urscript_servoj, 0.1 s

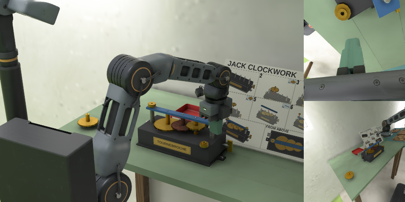R joints 21 13 98 0 68 -87, 469 -154 144, 1 -1 -100, 92 -40 1, 0. Torso joints 378. Base. Camera -885 -710 893, 79 46 -41, 49 -87 -3
servoj([0.3586, 0.2323, 1.7060, -0.0011, 1.1897, -1.5175])
rq_move(255)
set_torso([0.378])
set_base([0.000, 0.000, 0.0000])

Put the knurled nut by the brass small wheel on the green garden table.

servoj([0.3579, 0.2322, 1.7073, -0.0030, 1.1899, -1.4958])
